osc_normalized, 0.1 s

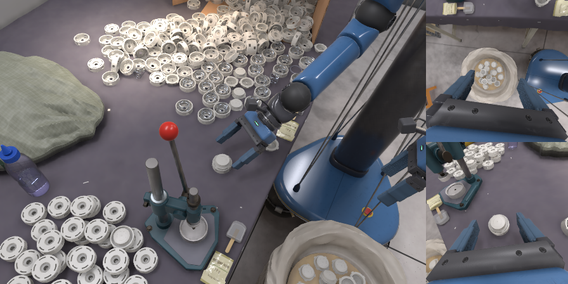R 476 -377 58, 68 -42 -60, -53 -85 0, 82. L 427 -14 166, 26 -27 -93, -96 -2 -27, 94. Camera 919 -202 755, -52 -27 -81, -52 86 5

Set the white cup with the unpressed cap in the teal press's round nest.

[0.027, -0.017, -0.042, 0.000, 0.000, 0.000, -0.62, 0.000, 0.000, 0.000, 0.000, 0.000, 0.000, -1.00]
